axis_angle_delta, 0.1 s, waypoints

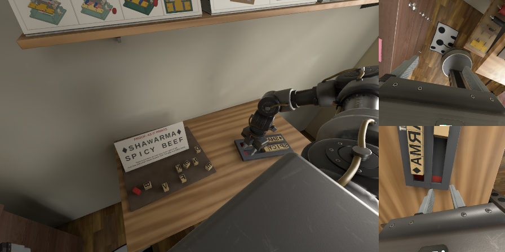R 324 -550 76, 0 0 -100, -100 8 0, 38. L 399 345 204, 0 0 -100, 0 -100 0, 110. Base. Head -35 47. Camera 115 -46 744, 56 -39 -73, -57 -82 0

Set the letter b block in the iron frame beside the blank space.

right position: 4.2 14.5 -0.1; rotation: 0.01 -0.01 1.00 24.9
left position: 0.0 0.0 0.0
base: 0.0 0.0 0.0
head: 0.3 0.0
